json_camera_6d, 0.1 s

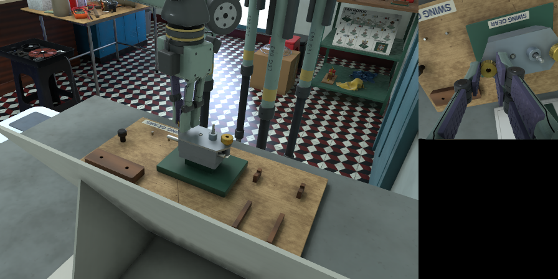R -48 -43 638, -5 83 55, 74 40 -53, 19. Camera 437, 5 -83 -55
{"arm": {"position": [-0.048, -0.043, 0.638], "rotation": [0.665, -0.381, 0.643, 0.745, 0.401, -0.533], "gripper": 0.019}}

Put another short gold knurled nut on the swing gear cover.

{"arm": {"position": [-0.048, -0.043, 0.638], "rotation": [0.946, -0.134, 0.296, 0.321, 0.538, -0.779], "gripper": 0.000}}
